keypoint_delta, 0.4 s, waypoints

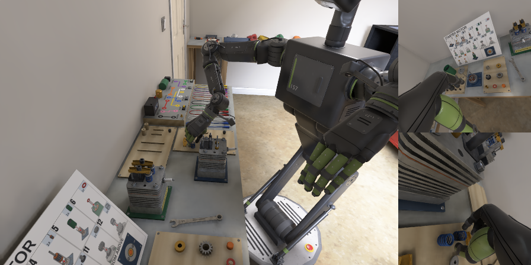R -12 626 836, -24 95 19, -70 -3 -72, 18, tips 15 24 124, 15 70 125, 6 44 74, -10 40 66, -21 39 60. L 259 313 329, 0 100 0, 90 0 43, 96, tips 15 12 123, 21 -106 124, 4 -106 125, -13 -107 122, -28 -104 102. Base. Camera 652, 1 56 83, 100 -2 0

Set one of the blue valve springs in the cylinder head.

R501500499494499496504500506t500504500i500495500m500500500r500500499l500500500 L500500500 B500500500
